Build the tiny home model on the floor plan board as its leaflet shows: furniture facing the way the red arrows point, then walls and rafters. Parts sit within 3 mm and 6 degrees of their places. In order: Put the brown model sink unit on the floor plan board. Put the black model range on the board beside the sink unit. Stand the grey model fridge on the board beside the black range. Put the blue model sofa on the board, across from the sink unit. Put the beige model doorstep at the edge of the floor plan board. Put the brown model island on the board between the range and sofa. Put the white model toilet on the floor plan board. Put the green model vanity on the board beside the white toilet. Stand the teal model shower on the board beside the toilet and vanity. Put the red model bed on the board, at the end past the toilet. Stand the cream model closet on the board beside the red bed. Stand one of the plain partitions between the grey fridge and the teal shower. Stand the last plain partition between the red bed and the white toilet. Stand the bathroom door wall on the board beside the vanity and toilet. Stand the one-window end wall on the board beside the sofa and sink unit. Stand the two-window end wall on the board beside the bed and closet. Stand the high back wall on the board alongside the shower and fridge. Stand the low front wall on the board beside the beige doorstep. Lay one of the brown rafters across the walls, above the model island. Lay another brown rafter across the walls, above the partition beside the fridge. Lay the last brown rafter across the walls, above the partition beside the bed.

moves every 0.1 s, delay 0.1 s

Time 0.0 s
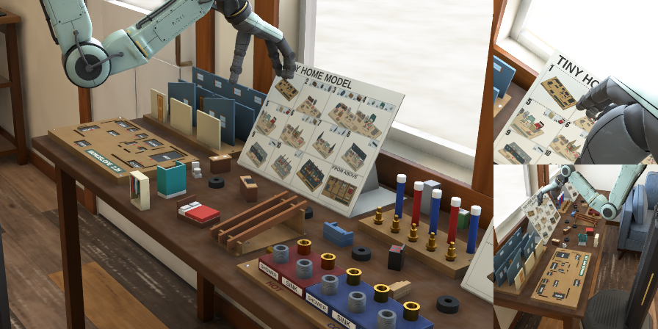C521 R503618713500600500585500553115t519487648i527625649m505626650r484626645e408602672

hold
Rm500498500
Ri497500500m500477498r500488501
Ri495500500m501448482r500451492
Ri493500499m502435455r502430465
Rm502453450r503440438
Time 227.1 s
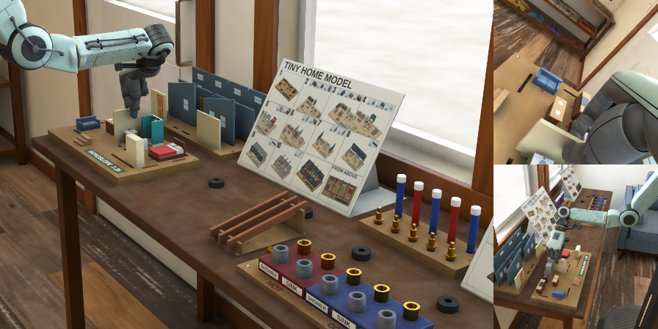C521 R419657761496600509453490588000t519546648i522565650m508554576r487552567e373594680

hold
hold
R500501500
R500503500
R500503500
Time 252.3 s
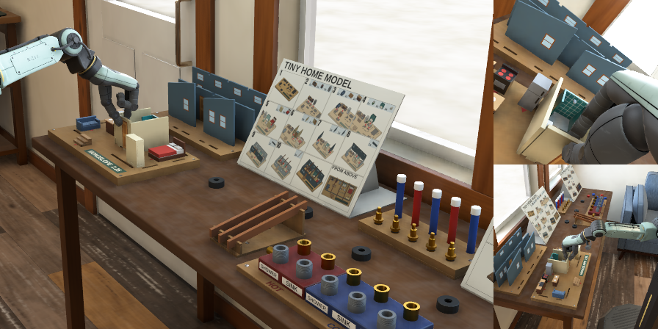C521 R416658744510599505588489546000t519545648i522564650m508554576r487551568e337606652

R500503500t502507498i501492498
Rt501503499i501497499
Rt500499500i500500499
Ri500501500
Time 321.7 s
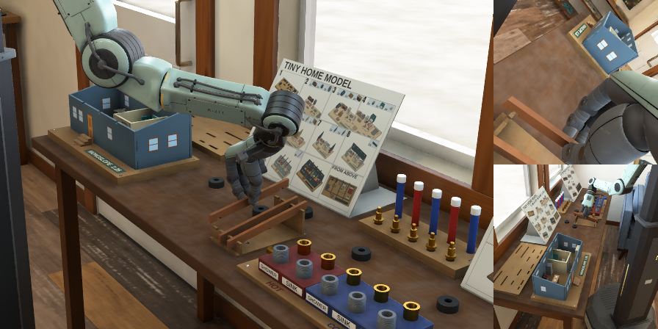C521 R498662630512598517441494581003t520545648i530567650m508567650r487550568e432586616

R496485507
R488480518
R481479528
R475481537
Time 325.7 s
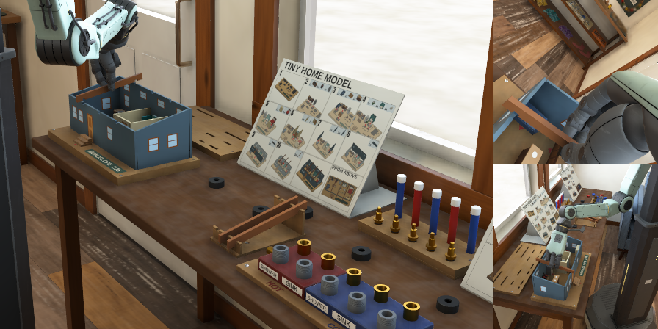C521 R402643777513598516441495580003t520545648i530567650m508567650r487551567e398589663

R499505500500500499500
R500505500
R500505500t501514495m500494498
R500504501
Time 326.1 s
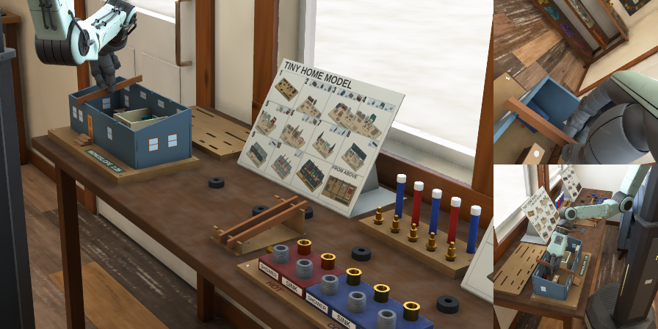C521 R401645778514598516441496580003t520545648i530567650m508567650r487551567e398589663

R501502500
R501501498
R500502499
R498502502
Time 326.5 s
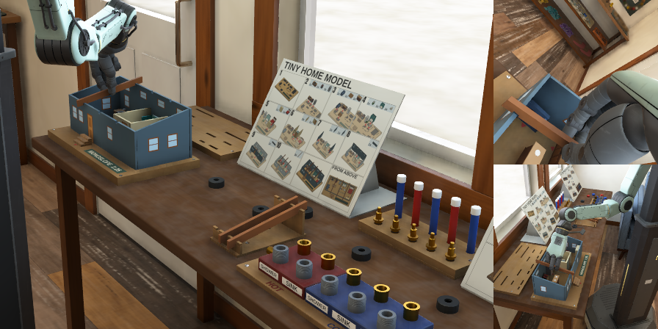C521 R402646777514598516441496580003t520545648i530567650m508567650r487551567e398589663

R499502502
R500503500
hold
R500501499
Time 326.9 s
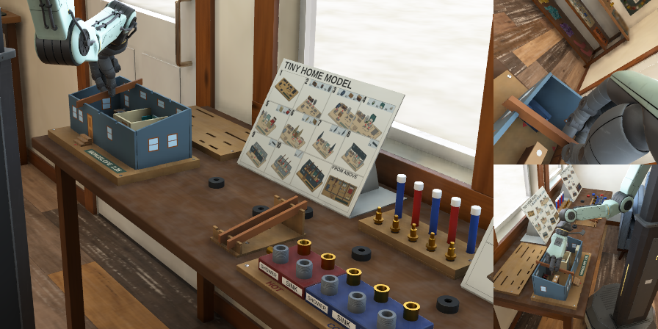C521 R401647778514598516441496580003t520545648i530567649m508567650r487551567e398589663

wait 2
Rt501511497i499495499m500496498
Rt500504499i500498499m500499499
Rt500499500i500500499m500501500
Ri500501500
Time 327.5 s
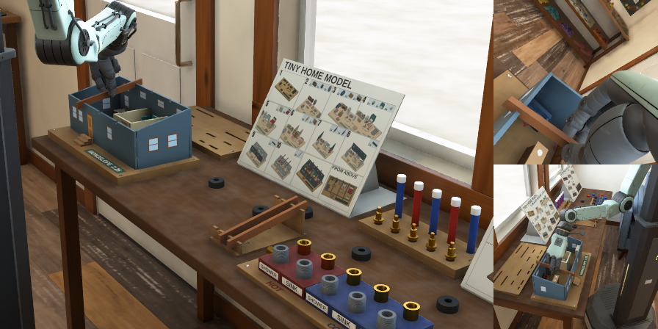C521 R401647778514598516441496580004t519544648i530567650m508567650r487551567e398589663

Rt500499500
Rt500499500i500501500m500501500
Rt500497500i500503500m500503500
Rt500496500i500504500m500505500
Rr500499502
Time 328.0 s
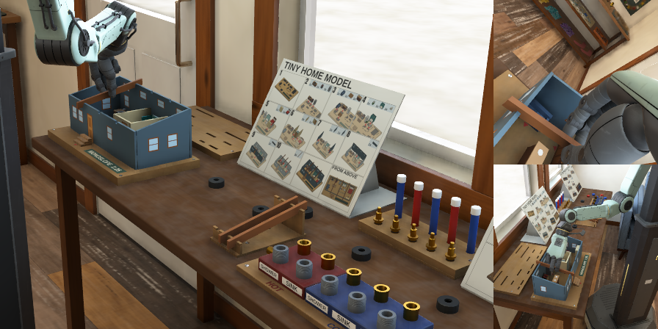C521 R401647778514598516441496580008t519542648i531569650m508569650r487551567e398589663

Rt500499500i500502500m500503500r500498506
R500498500r500499506
R500492500i500501500r500499507
R500485500r500499506
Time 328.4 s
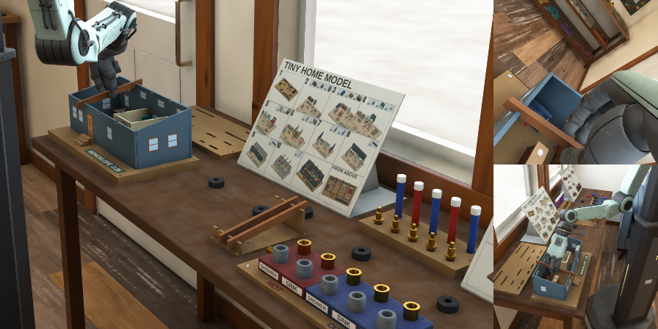C521 R401647778514598516441496580015t519539648i531573650m508574650r487550572e398589663

R500481500t500499500r500499505
R500482500
R500490500r500500502
R500497500
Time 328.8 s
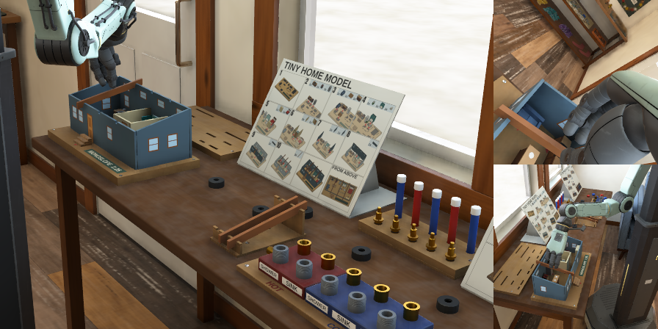C521 R401640778514598516441496580016t519539648i531573650m508574650r487549579e398589663

hold
hold
R504500494t500501500m500499500
R509500486t501505499i500498500m500497499r500500499
R516500476t500501500i500499500m500499500r500499500
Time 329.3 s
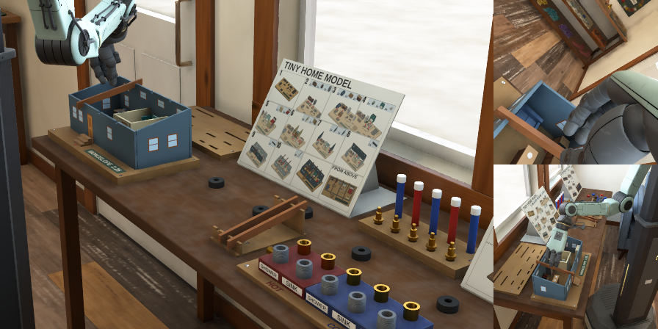C521 R402639777514598516441496580016t519538648i531573650m508574650r487549580e398589662

R522499467t501504499i500498499m500498499r500500499
R526500460t500498501i500501500m500501500r500500501
R528500458i500501500
R529500457i500501501
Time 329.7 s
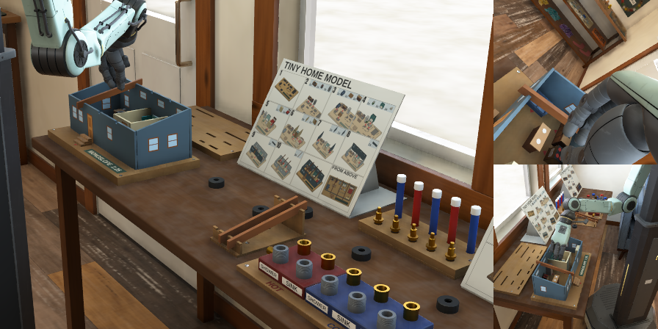C521 R411639763514598516441495580011t520542648i531572649m508572649r487548579e398593651

R529501457
R529502457
R529502457
R530502457
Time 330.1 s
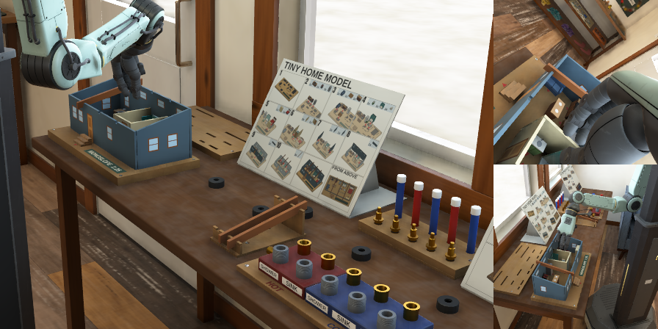C521 R424639744514598517441495580015t519539649i531573650m508573650r487548580e397595638

R529503456
R529503457499500500500
R529503457
R529504457
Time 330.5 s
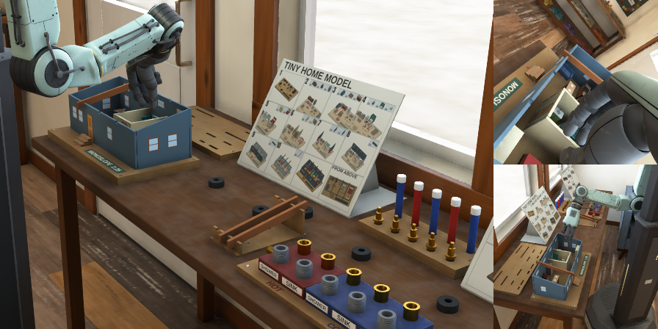C521 R437640724514598517441494580015t519539649i531573650m508573650r487548580e394596630

R530505457
R530506457
R529506457498501500500
R529506457
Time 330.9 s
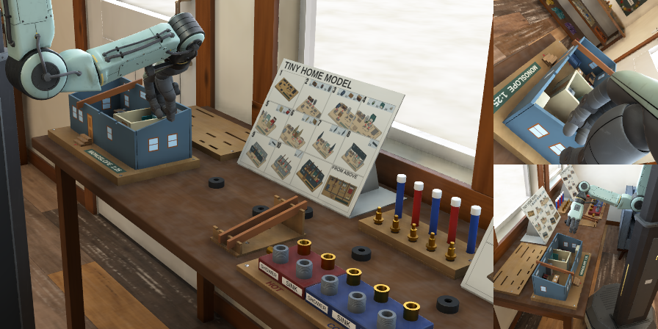C521 R449641705513598517441494580015t519539649i531573650m508573650r487548580e392596627

R529506457499500500500
R530507457
R530507457
R530507457
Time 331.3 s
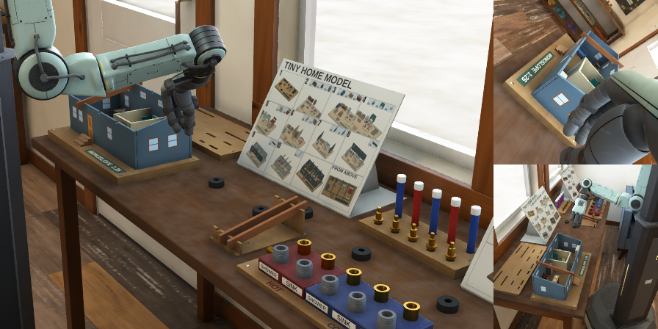C521 R460644688513598518441493580015t519539649i531573650m508573650r487548580e395596628

R529508457
R529508457
R530509457
R530510457
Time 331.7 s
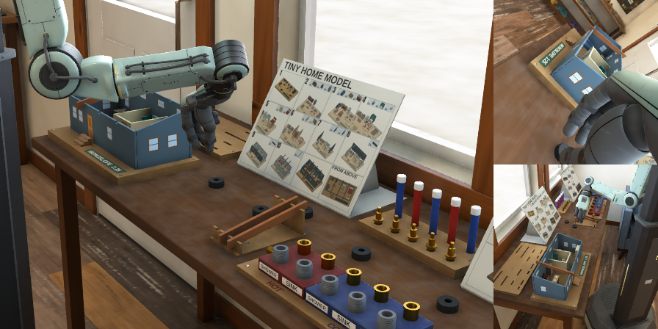C521 R474647667513598518441493580015t519539649i531573650m508573650r487548580e404595627

R530510457
R529510457
R529510457
R528510458499500501500
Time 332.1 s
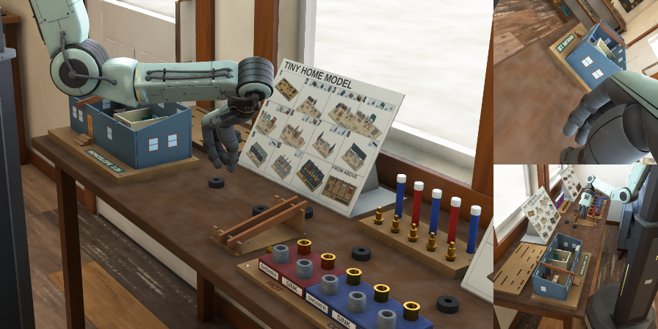C521 R487652648513598517441493580015t519539649i531573650m508573650r487548580e416593623

R527511460
R526512463
R522512467
R515512477
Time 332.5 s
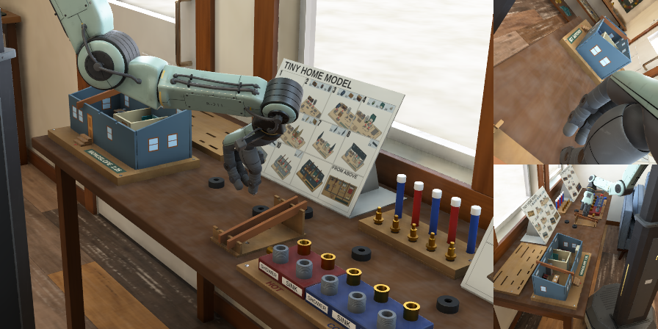C521 R499657630512598518441492580015t519539649i531573650m508573650r487548580e432587616

R509511487
R504506495
R501501499
hold
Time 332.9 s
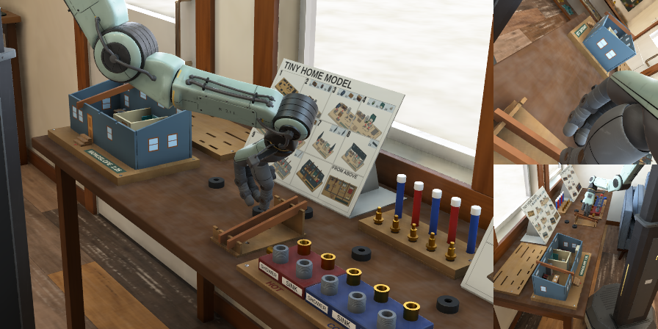C521 R503661623512598517441493580015t519539649i531573650m508573650r487548580e439583612

hold
R500505500
R501510499
R501512499
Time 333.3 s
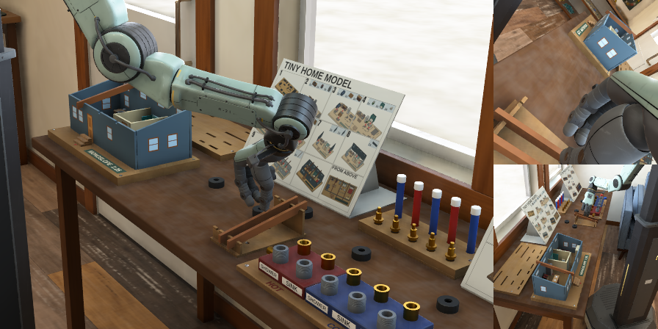C521 R503662623512598517441494581015t519539649i531573650m508573650r487548580e439583613

R500513500
R499513500
R500511499
hold
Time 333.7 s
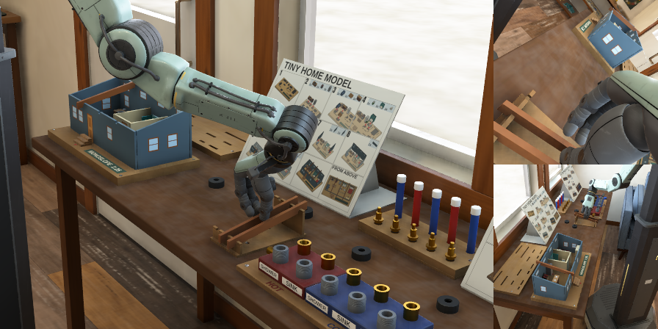C521 R503668623512598517441493581015t519539649i531573650m508573650r487548580e442581612

R500502500t500499500
R500501500t500498500
Rt500501500i500498500m500499500
Rt500503500i500494499m500495500
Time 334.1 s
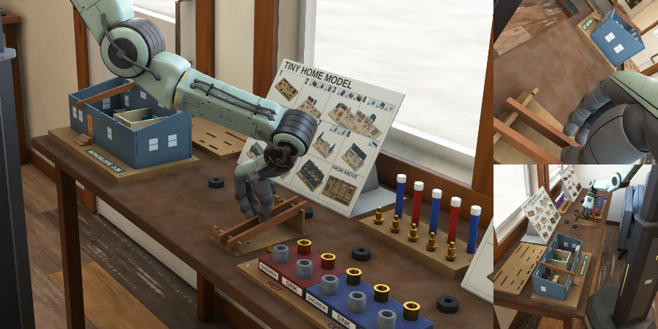C521 R503670623512598517441494581012t520542648i531573650m508573650r487548580e443580612

Ri500494500
Rt500503500i500495500m500495500
Rt500499500i500501500m500495500
Rt500502499i500498499m500499499r500500499
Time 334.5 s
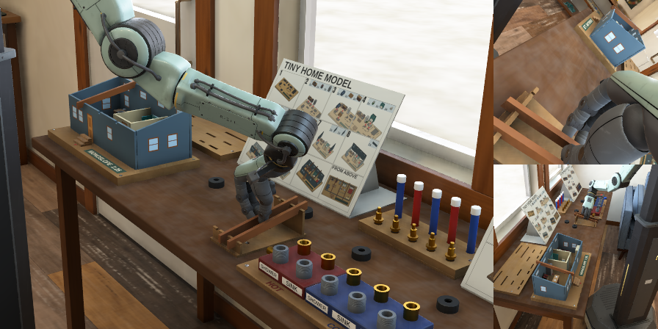C521 R503670623512598517441494581006t520543649i531568650m508568650r487548580e443580611

Rt501508497i499495498m499497498r500500497
Rt501515496i499492498m499495497r500500496
R500499500t501515495m499494497
R500495500i498493497r500500496
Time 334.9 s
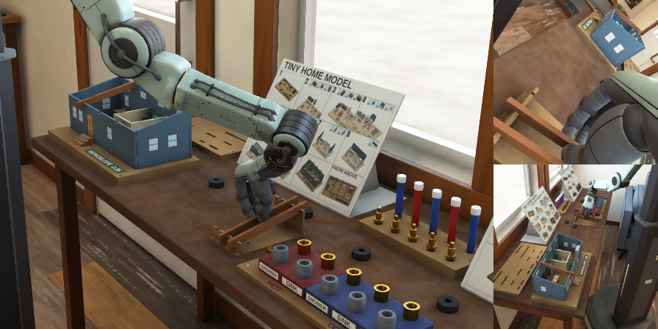C521 R503670623512598517441494581004t520544648i531567650m508567649r487549578e443580611

R500491500i498492497m500493497
R500489500t501513496r500500497
R500488500r500501497
R500489500
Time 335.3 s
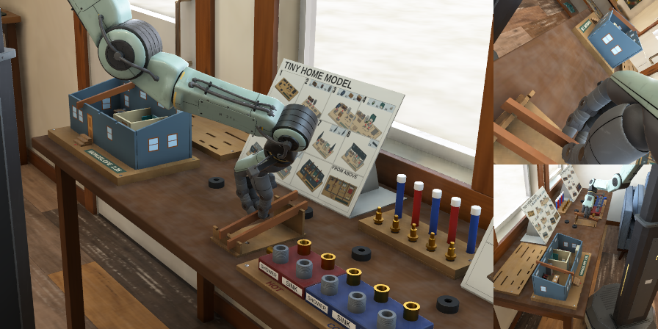C521 R503667623512598517441494581003t519545648i531567650m508567649r487549574e441581612

R500490500m499494497r500501497
R500494500
Rr500501497
hold
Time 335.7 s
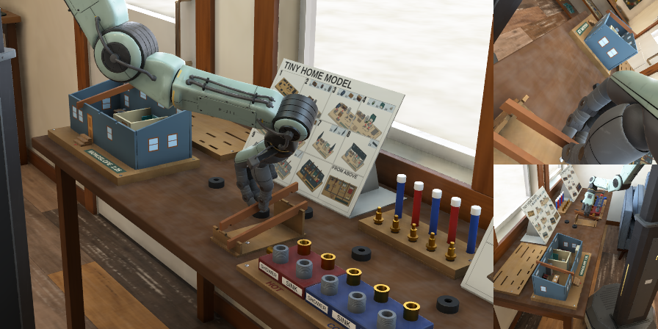C521 R503662623512598517441494581003t519545648i531567650m508567649r487550570e439582612

hold
R496498506r500501499
R491495513
R485492523
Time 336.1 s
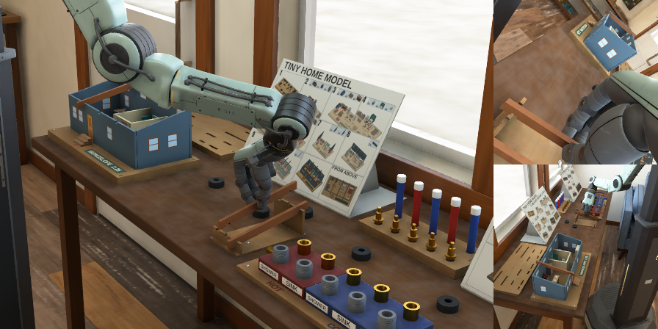C521 R502662624512598517441494581003t519545648i531567650m508567649r487551568e438583613

R480489532
R475487538
R473486541500501500500
R472486542
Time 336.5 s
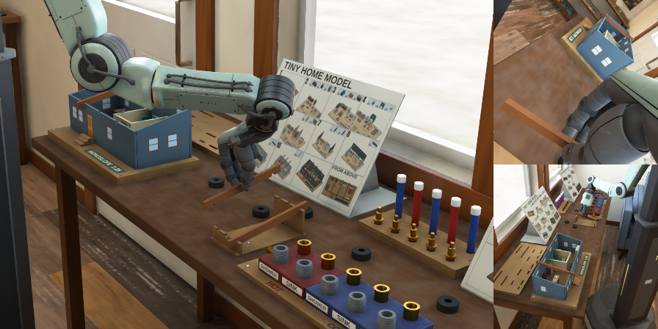C521 R495657637512598516441494581003t519545648i531567650m508567649r487551568e426589620

R472487542
R473488542
R473488542501500501500
R472488543
